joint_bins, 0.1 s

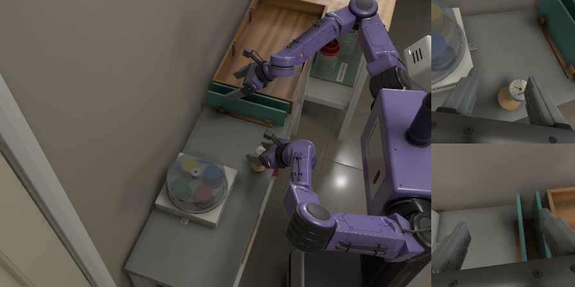R joints 134 77 44 128 31 72 51, 545 -332 187, 72 -13 -68, -18 -98 0, 94. L joints 115 15 62 121 28 56 80, 449 -100 140, 58 -48 -66, -63 -77 0, 62. Torso joints 762. Camera 490 764 1395, 6 -57 -82, -100 -10 -1

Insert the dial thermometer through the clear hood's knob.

128 128 128 128 128 128 128 255 127 127 129 129 126 129 129 167 128
